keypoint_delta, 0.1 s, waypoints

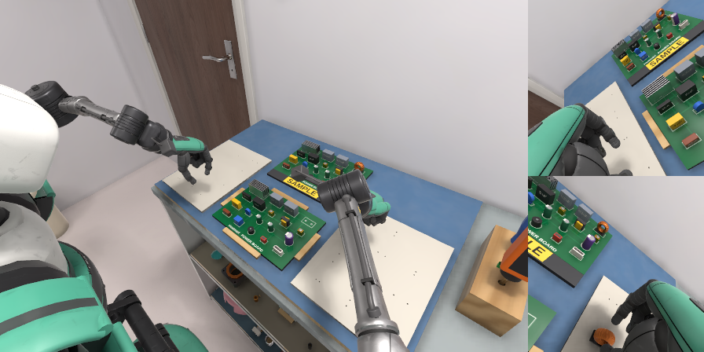R 156 487 379, 0 100 0, 69 0 72, 14, tips 15 27 125, 15 68 125, 7 43 74, -10 41 66, -21 39 59. L -215 435 538, -1 100 0, -69 -1 -73, 17, tips 15 -25 124, 15 -70 125, 7 -43 74, -10 -40 66, -21 -39 60. Base. Camera 551, -6 64 76, 100 10 0

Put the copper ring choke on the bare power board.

R500517500508500508494500493t500508500i500493500m500500500r500500500l499500500 L500500500497500497503500504t500500500i501501500m500500500l500500500 B500500500
